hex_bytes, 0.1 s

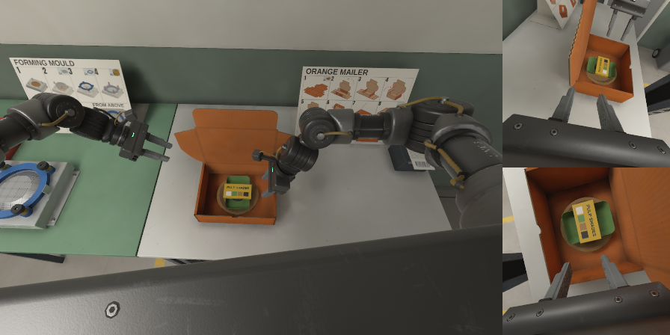R 47 659 310, -34 94 2, 5 -1 100, 51. L -271 593 398, 77 64 0, 0 0 -100, 40. Base. Head -7 60. Camera 790, 0 87 50, 100 0 0

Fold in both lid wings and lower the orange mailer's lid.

70981676E80783D80594780D7DA7FD7E5802811A3D800800800800800
